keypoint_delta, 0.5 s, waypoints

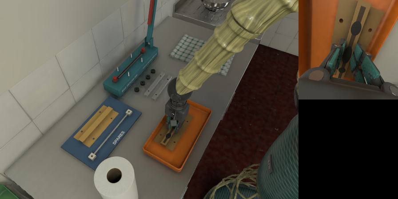R 103 800 495, 1 100 0, -85 1 53, 23. Base. Camera 832, -1 78 62, 100 1 0

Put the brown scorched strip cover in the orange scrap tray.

R500502500493500505506500497 B500500500
